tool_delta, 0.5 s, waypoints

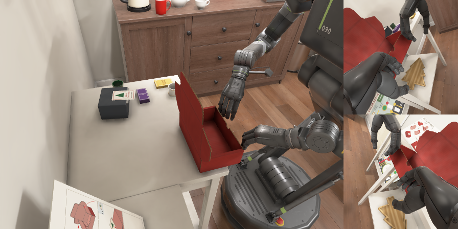R 240 628 682, -11 97 -23, -40 -26 -88, 36, tips 15 21 124, 21 73 126, 4 73 125, -12 73 121, -28 75 109. L 288 629 518, -22 97 14, 80 26 -54, 36, tips 15 -22 125, 21 -72 126, 4 -73 126, -12 -73 122, -27 -75 109. Base. Camera 1444, 0 68 73, 100 0 0

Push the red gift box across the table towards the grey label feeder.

R439549516500500500501t500500500m500499500r500500500l500500500 L438451516500500500501t500501500i500500500m500500500r500500500l500500500 B500500500
